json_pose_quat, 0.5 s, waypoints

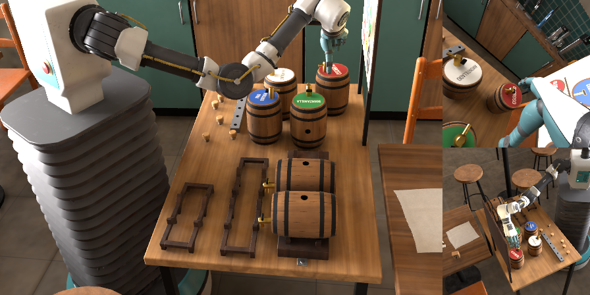R 578 -468 220, 5 -6 -100, 82 57 1, 96, tips 15 -21 117, 21 116 119, 4 116 120, -12 116 116, -28 112 97. Base. Camera -548 -1189 918, 53 59 -60, 69 -72 -10
{"arm": {"position": [0.578, -0.468, 0.220], "rotation": [0.033, 0.466, 0.884, -0.014], "gripper": 0.096, "thumb": [0.015, -0.021, 0.117], "index": [0.021, 0.116, 0.119], "middle": [0.004, 0.116, 0.120], "ring": [-0.012, 0.116, 0.116], "little": [-0.028, 0.112, 0.097]}, "base": [0.000, 0.000, 0.000]}

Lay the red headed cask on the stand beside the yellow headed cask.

{"arm": {"position": [0.577, -0.468, 0.219], "rotation": [0.032, 0.467, 0.884, -0.012], "thumb": [0.016, -0.022, 0.118], "index": [0.021, 0.115, 0.118], "little": [-0.028, 0.113, 0.096]}, "base": [0.001, -0.007, 0.072]}
